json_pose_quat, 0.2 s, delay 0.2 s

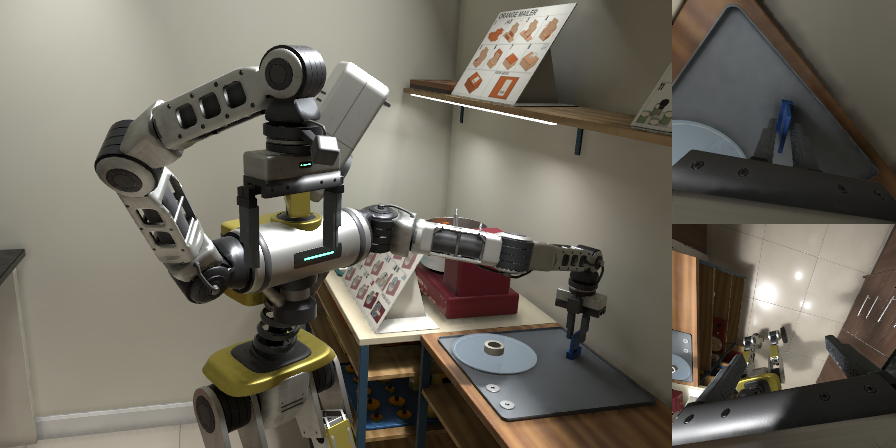R 402 -279 517, 0 0 -100, 0 -100 0, 110. L 313 695 61, 0 0 -100, 100 9 0, 21. Base. Camera 968 -705 749, -72 63 -27, 65 76 2
{"right": {"position": [0.402, -0.279, 0.517], "rotation": [0.000, -1.000, 0.000, 0.000], "gripper": 0.110}, "left": {"position": [0.313, 0.695, 0.061], "rotation": [0.000, 0.674, 0.738, 0.003], "gripper": 0.021}, "base": [0.000, 0.000, 0.000]}

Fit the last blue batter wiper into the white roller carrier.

{"left": {"rotation": [0.000, 0.674, 0.738, 0.004], "gripper": 0.000}}
